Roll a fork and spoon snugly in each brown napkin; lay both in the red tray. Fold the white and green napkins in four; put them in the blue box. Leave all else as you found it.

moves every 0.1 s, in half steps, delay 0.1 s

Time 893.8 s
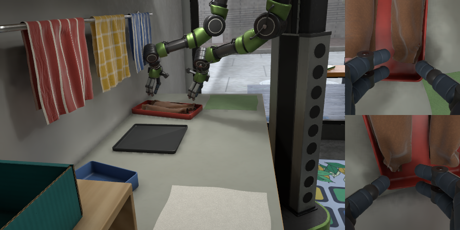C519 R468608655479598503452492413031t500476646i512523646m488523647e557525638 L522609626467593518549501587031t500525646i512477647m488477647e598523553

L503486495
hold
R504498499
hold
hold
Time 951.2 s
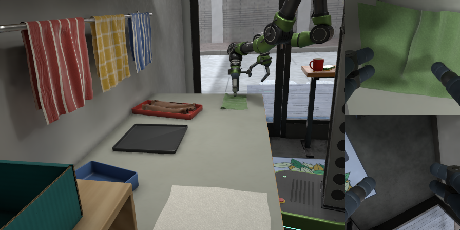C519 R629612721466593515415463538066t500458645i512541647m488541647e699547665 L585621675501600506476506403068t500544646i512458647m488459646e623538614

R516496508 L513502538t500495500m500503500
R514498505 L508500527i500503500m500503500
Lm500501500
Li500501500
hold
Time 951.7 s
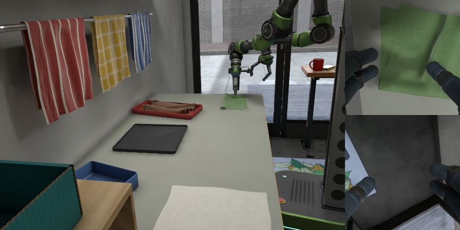C519 R632612723466593515415463538066t500458645i512541647m488541647e700547664 L587621681502600506476506403058t500538646i512463647m488463646e622534620

hold
hold
hold
R499500496
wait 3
L498512492498500500500t500502500i500498500m500498500
L497520486496500501500t500504500i500496500m500496500
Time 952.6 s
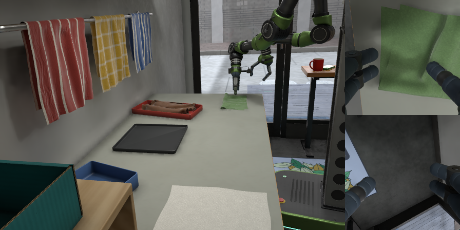C519 R631612723466593515415463538066t500458645i512541647m488541647e700547664 L587621681502600506476507403058t500538646i512463647m488463646e622534620

L496528484495500503500
L496528484493500504500
L497526488
L498520492494500501500
L499516496
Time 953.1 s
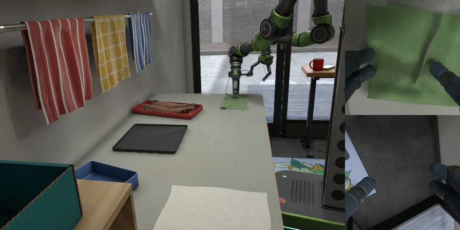C519 R631612723466593515415463538066t500458645i512541647m488541647e700547664 L587626679500600502476502403065t500542646i512459647m488460646e621533623

L501514498496500501500
hold
Lt500496500i500504500m500504500
L501504496t500495500i500505500m500505500
L499504494
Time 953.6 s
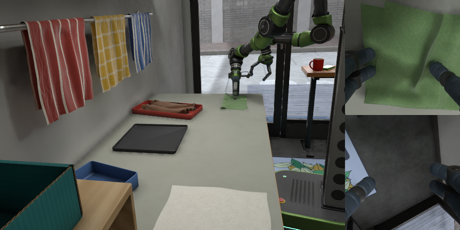C519 R631612723466593515415463538066t500458645i512541647m488541647e700547664 L587627678500600500476500403064t500541646i512460647m488461646e620530626

L498504492t500495500i500505500m500505500
L498504490t500495500i500505500m500505500
L500504490t500495500i500505500m500505500
L500504490t500495500i500505500m500505500
L500504490t500495500i500505500m500505500
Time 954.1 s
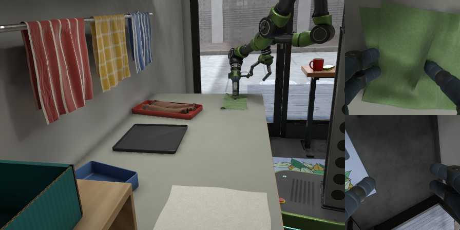C519 R631612723466593515415463538066t500458645i512541647m488541647e700547664 L586627677500600500476500403052t500535646i512465647m488467647e620531625

L500504490t500495500i500505500m500505500
L500504490t500494500i500505500m500505500
L500504490i500505500m500505500
L500504490t500494500i500505500m500505500
L500504490t500494500i500505500m500505500
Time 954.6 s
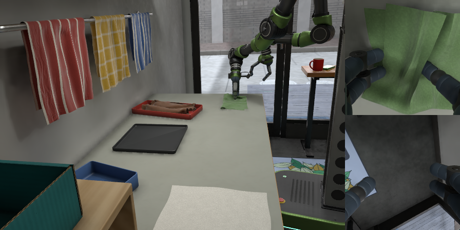C519 R631612723466593515415463538066t500458645i512541647m488541647e700547664 L586627676500600500476500403040t500529646i512470647m488473647e621532623

L500504490t500494500i500505500m500505500
L500504490t500494500i500505500m500505500
L498504490t500494500i500505500m500505500
L498504490t500494500i500505500m500505500
L500504490t500494500i500506500m500505500
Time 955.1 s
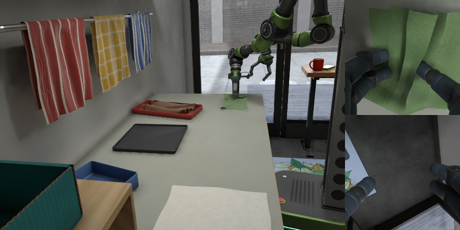C519 R631612723466593515415463538066t500458645i512541647m488541647e700547664 L585627674500600500476500403026t500522646i512477647m488480647e621534621

L500504490t500494500i500506500m500505500
L498504490t500494500i500506500m500505500
L498504490t500494500i500506500m500505500
L498504490t500494500i500506500m500505500
L500504490t500494500i500506500m500505500
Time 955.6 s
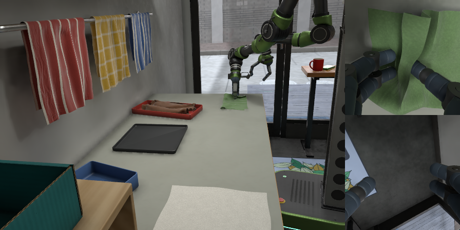C519 R631612723466593515415463538066t500458645i512541647m488541647e700547664 L585627673500600500476500403012t500515646i512484647m488487647e621535619

L500504492t500494500i500506500m500506500
L500504492t500493499i500506499m500506499
Lt500498499i500507499m500507499
Li500507499m500503499
hold
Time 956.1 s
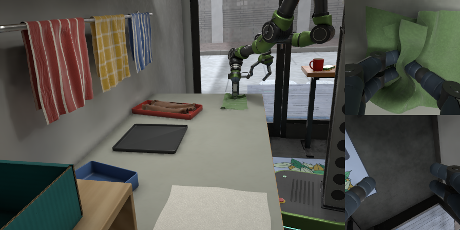C519 R631612723466593515415463538066t500458645i512541647m488541647e700547664 L585627672500600500476500403004t500511647i512491647m488489648e622536617

Li500506500
Li500506499
Li500507499
Lt500494498i500504498m500506498
Lt500488495i500508496m500510496
Lt500483492i500512494m500514494
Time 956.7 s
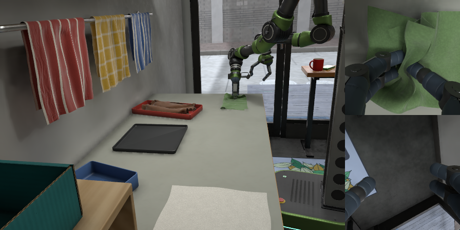C519 R631612723466593515415463538066t500458645i512541647m488541647e700547664 L585627672500600500476500403003t500512646i512495648m488489647e622536617

Lt500483492i500512494
hold
hold
L499496496502500500500
L499488494504500499500
L499480494506500499500
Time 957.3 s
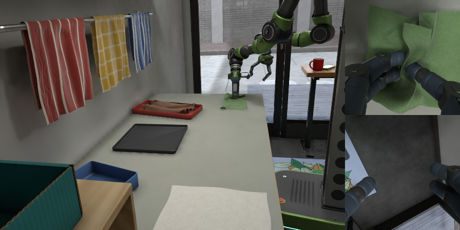C519 R631612723466593515415463538066t500458645i512541647m488541647e700547664 L585627671500600501476500403000t500510646i512495647m488492646e622536617

L501474494508500498500
L500468492512500497500
L499462488516500496500
L498458484519500495500
L498456482521500495500
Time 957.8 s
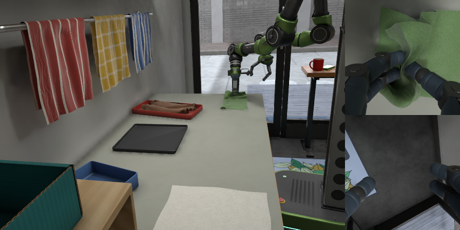C519 R631612723466593515415463538066t500458645i512541647m488541647e700547664 L584620670502600508476508403000t500510645i512495647m488492646e624540609

L498456482521500495500
L496458484521500495500
L500470490
hold
hold
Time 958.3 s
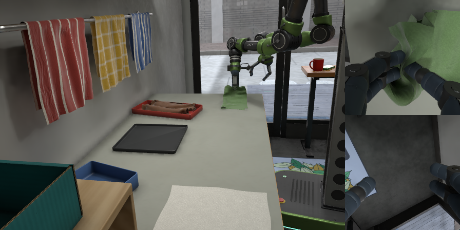C519 R631612723466593515415463538066t500458645i512541647m488541647e700547664 L584612668505598521477522405000t500510645i512495647m488492646e628544598

hold
hold
hold
hold
hold
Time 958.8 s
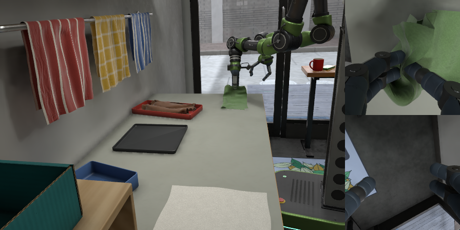C519 R631612723466593515415463538066t500458645i512541647m488541647e700547664 L584612668505597522477522405000t500510645i512495647m488492646e628544598

hold
L497486486510500498500
L492472475518500496500
L490460465523500494500
L489456463525500494500
L489456463526500496500
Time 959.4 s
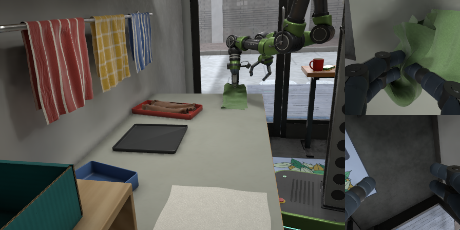C519 R631612723466593515415463538066t500458645i512541647m488541647e700547664 L583608665507595529477530407000t500510645i512495647m488492646e630546593

L489456463526500496500
L488452460525500494500
L486450456527500494500
L485448454527500494500t500485493
L485446452527500494500
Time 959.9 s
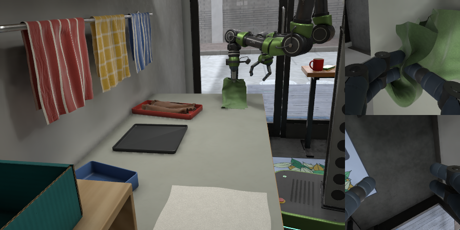C519 R631612723466593515415463538066t500458645i512541647m488541647e700547664 L580598657511588546479547414000t500510645i512495647m488492646e635548582

L485446452527500494500
L485446452527500494500
L483450455525500494500
L484452457523500494500
L482454459521500495500
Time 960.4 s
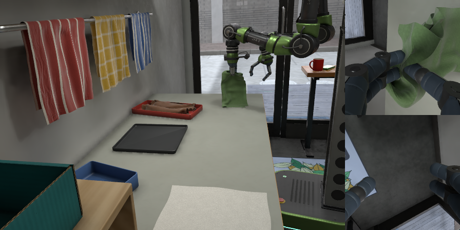C519 R631612723466593515415463538066t500458645i512541647m488541647e700547664 L577586648515577562482564425000t500510645i512495647m488492646e640548576

L483454461521500495500
L484456461521500495500
L485458462522500497500
L490470474
hold
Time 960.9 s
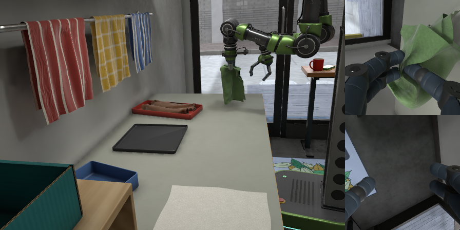C519 R631612723466593515415463538066t500458645i512541647m488541647e700547664 L573576640518566573485576436000t500510645i512495647m488492646e641548575

hold
L501500498502502500500
hold
hold
hold
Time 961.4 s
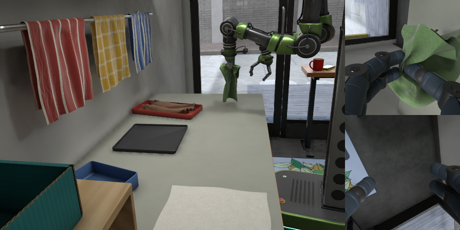C519 R631612723466593515415463538066t500458645i512541647m488541647e700547664 L572574639518563576485578439000t500510645i512495647m488492646e641548575

hold
hold
hold
hold
hold
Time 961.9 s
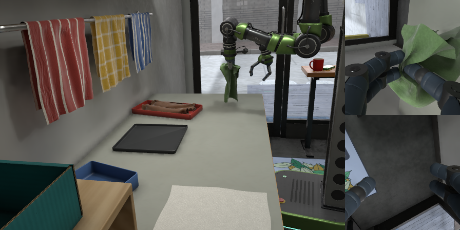C519 R631612723466593515415463538066t500458645i512541647m488541647e700547664 L572574639519563576484578439000t500510645i512495647m488492646e641548575

hold
hold
hold
hold
hold
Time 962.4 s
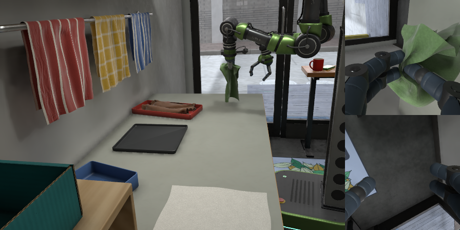C519 R631612723466593515415463538066t500458645i512541647m488541647e700547664 L572574639519563576484578439000t500510645i512495647m488492646e641548575

hold
hold
hold
hold
hold
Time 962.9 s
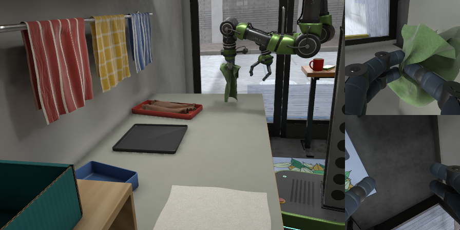C519 R631612723466593515415463538066t500458645i512541647m488541647e700547664 L572574639519563576484578439000t500510645i512495647m488492646e641548575

hold
hold
hold
hold
hold
